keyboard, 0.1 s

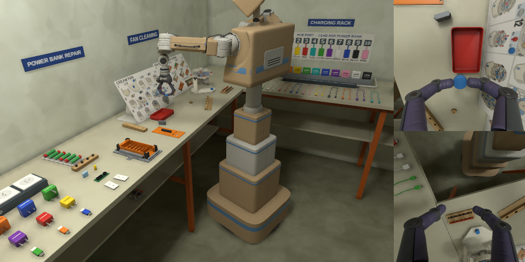R 329 541 2055, 0 100 0, -73 0 -68, 52, tips 0 -35 146, 0 34 147. L -221 599 1697, 0 100 0, -90 0 44, 21, tips 0 21 129, 0 -17 130. Base. Camera 1587, -2 46 89, 100 4 0

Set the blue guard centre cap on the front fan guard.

L> d12 r9 w21 q3 x15
